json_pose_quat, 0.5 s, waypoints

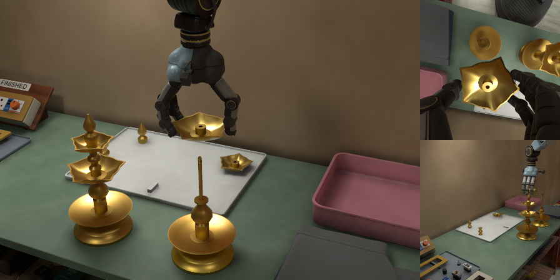R 677 81 277, 1 1 -100, -59 80 0, 120, tips 0 -70 176, 30 50 178, 0 73 179, -30 50 178. Base. Camera 47 -746 780, 55 69 -46, 78 -63 -2
{"arm": {"position": [0.677, 0.081, 0.277], "rotation": [0.004, -0.313, 0.950, 0.002], "gripper": 0.120, "thumb": [0.000, -0.070, 0.176], "index": [0.030, 0.050, 0.178], "middle": [0.000, 0.073, 0.179], "ring": [-0.030, 0.050, 0.178]}, "base": [0.000, 0.000, 0.000]}

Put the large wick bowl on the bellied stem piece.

{"arm": {"position": [0.621, 0.009, 0.287], "rotation": [-0.002, -0.322, 0.947, 0.001], "gripper": 0.105, "thumb": [0.000, -0.049, 0.177], "index": [0.030, 0.037, 0.177], "middle": [0.000, 0.063, 0.180], "ring": [-0.030, 0.039, 0.177]}}
